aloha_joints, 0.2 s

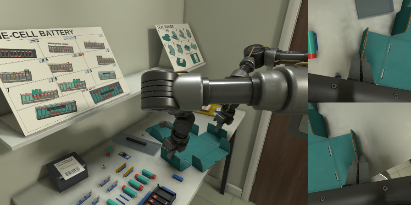R joints 88 -1 -117 101 -68 -24 13, 482 -27 51, 30 -1 -95, -1 -100 1, 2. L joints 90 48 -121 116 -52 -30 -30, 487 328 50, 31 0 -95, -1 -100 -1, 2. Torso joints 772. Base. Camera -9 839 613, 70 -59 -39, -64 -77 0
[1.563, 0.845, -2.119, 2.022, -0.911, -0.520, -0.527, 0.02, 1.540, -0.021, -2.043, 1.762, -1.189, -0.418, 0.225, 0.02, 0.772, 0.000, 0.000, 0.000]

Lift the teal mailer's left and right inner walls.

[1.592, 0.820, -2.138, 2.025, -0.912, -0.505, -0.490, 0.00, 1.552, -0.002, -2.037, 1.767, -1.179, -0.410, 0.203, 0.00, 0.774, 0.000, 0.000, 0.000]
